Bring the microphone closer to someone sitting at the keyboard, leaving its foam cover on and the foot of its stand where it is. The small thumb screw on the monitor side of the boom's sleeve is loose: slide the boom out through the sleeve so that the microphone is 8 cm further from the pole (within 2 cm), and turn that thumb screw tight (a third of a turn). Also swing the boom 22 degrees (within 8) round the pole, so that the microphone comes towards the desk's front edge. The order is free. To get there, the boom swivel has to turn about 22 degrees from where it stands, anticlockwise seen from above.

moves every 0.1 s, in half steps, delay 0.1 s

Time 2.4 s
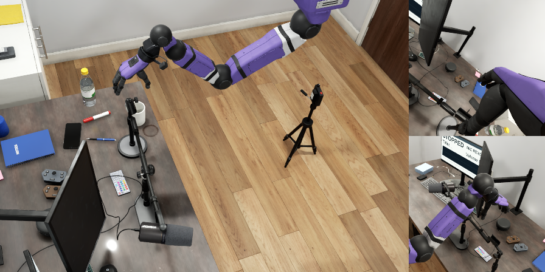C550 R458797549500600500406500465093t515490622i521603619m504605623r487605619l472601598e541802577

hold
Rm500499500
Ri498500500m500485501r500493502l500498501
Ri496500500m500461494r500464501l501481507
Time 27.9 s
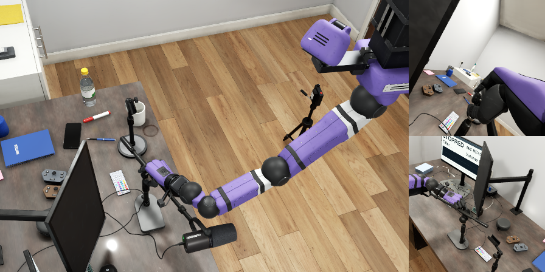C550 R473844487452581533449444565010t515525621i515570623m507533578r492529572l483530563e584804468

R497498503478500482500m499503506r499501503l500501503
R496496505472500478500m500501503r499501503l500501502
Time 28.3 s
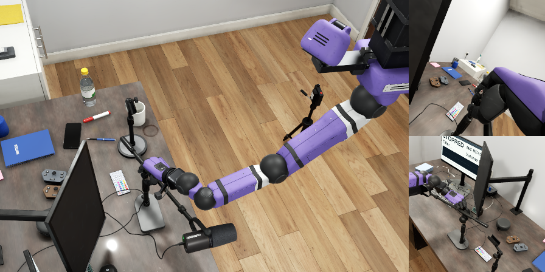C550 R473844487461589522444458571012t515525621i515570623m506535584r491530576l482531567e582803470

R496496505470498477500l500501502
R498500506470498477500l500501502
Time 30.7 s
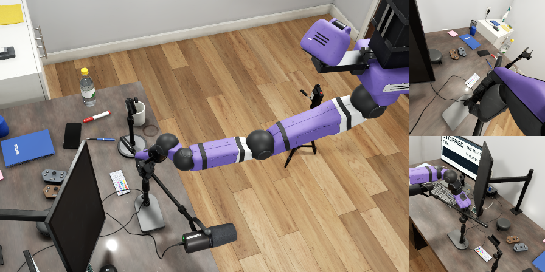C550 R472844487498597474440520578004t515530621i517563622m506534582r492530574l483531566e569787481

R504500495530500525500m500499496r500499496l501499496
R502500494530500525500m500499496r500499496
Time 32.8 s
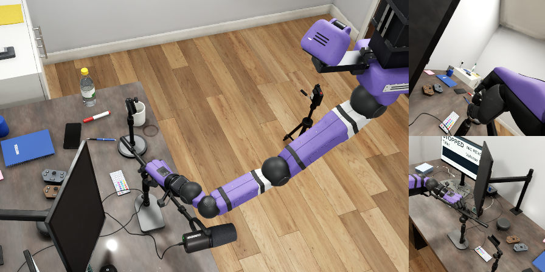C550 R473844486452581533449444565013t515524621i515572623m507532573r492528568l483531558e584804468

Rr500500505l500500506
Rm500501503r500501503l500502507
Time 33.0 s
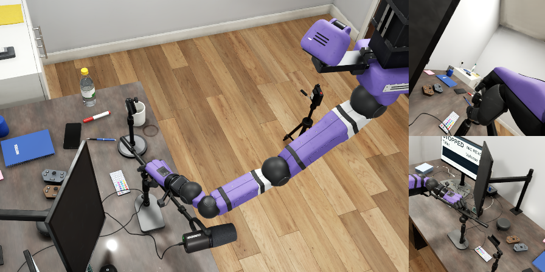C550 R473844486452581533449444565019t515521622i515575623m506533579r492529573l482531563e584804468

Rt500499500m500501503r500501503
Rm500501503
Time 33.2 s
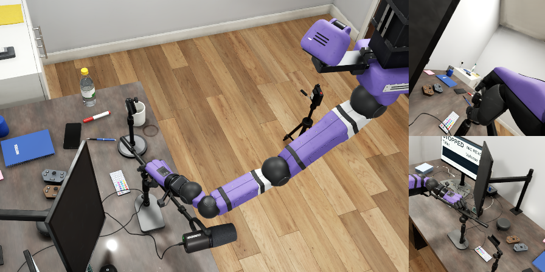C550 R473844486452581533449444565020t515520622i515576623m506534580r492530575l482531567e584804468

R503496499m500501503r500501502
R508488494501500503500m500501503l500500502
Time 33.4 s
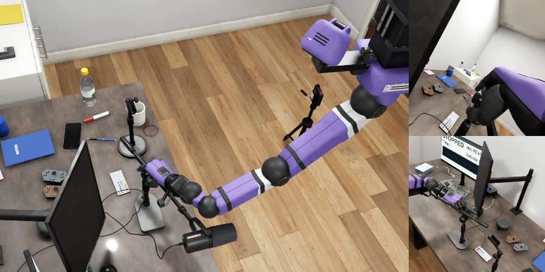C550 R473844487452581533449444565020t515520622i515576623m506534582r492530577l482532569e584804468

R518472491504502508500m500501503
R531454489507502511500m500501503
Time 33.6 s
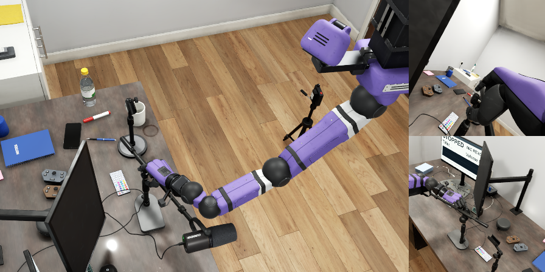C550 R474842486451581533450443565021t515520622i515576623m507535584r492531578l482532570e585805468

R544438494508502513500m500501502
R556428502508502515500
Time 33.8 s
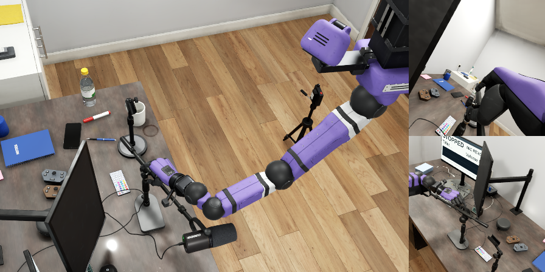C550 R476838485449578535452440564021t515520622i515576623m507535586r492531578l482532570e587808467

R561424514507502517500
R560426522507502517500
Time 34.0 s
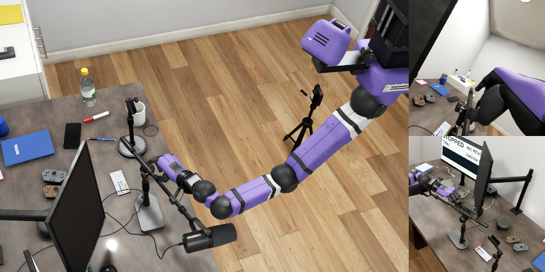C550 R483829485444574538456435562021t515519622i515576623m507536586r492531578l482532570e592814468

R550440527506502513500
R535458522506502508500
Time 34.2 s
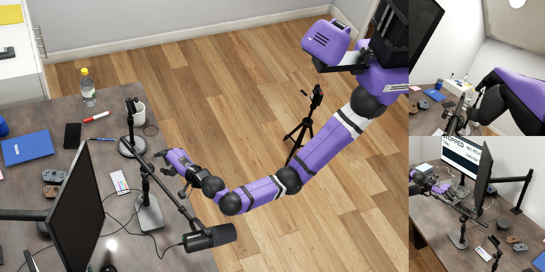C550 R489821488440570540460431561021t515519622i515576623m507536586r492531578l482532570e598819470

R521476513504502506500
R509490505
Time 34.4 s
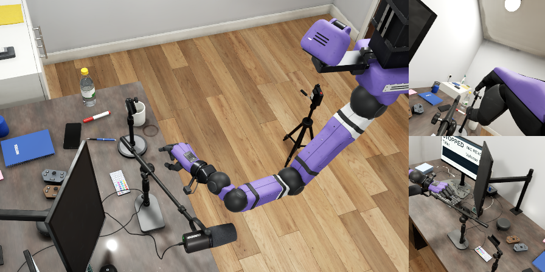C550 R492818490439568541462430560021t515519622i515576623m507536586r492531578l482532570e600822471

hold
hold
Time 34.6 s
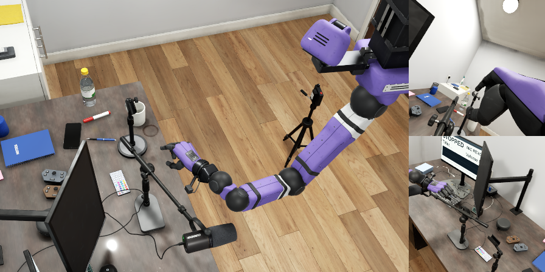C550 R492817490439567542463429560021t515519622i515576623m507536586r492531578l482532570e601823471

hold
hold
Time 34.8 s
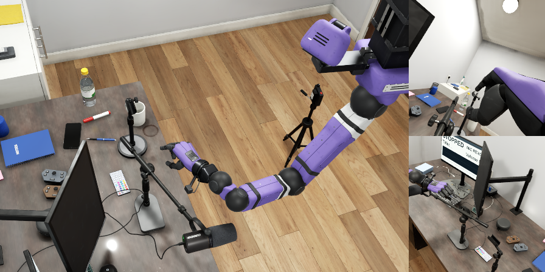C550 R492817490439567542463429560021t515519622i515576623m507536586r492531578l482532570e601823471

hold
hold
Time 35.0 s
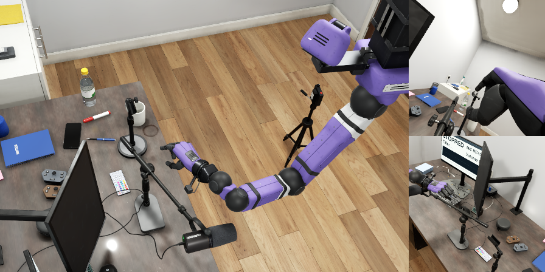C550 R492817490439567542463429560021t515519622i515576623m507536586r492531578l482532570e601823471

hold
hold
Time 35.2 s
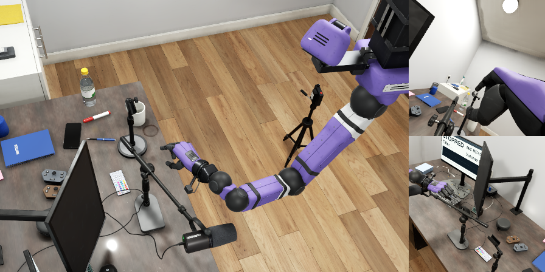C550 R492817490439567542463429560021t515519622i515576623m507536586r492531578l482532570e601823471

done
